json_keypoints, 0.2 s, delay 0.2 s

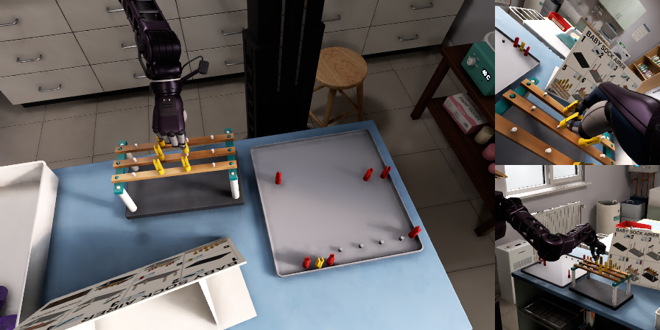R 293 -477 195, 5 -1 -100, 93 -36 5, 0, tips 13 29 104, 14 46 105, 5 38 54, -9 35 48, -18 35 44. Base. Camera 768 -520 809, -50 20 -84, 42 91 -3
{"arm": {"points": [287.0, -475.7, 314.8, 283.2, -473.8, 194.5, 301.9, -481.0, 195.5], "thumb": [12.8, 29.4, 103.9], "index": [13.6, 45.6, 105.4], "middle": [5.5, 37.7, 54.4], "ring": [-8.6, 35.0, 48.2], "little": [-18.2, 34.7, 43.5]}, "base": [0.0, 0.0, 0.000]}

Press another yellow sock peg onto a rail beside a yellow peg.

{"arm": {"points": [286.3, -473.4, 312.6, 282.5, -473.5, 192.3, 301.2, -480.7, 193.4], "thumb": [13.6, 36.4, 101.8], "index": [14.8, 38.0, 102.8], "middle": [5.5, 37.7, 54.3], "ring": [-8.6, 35.2, 48.0], "little": [-17.9, 34.7, 43.5]}}
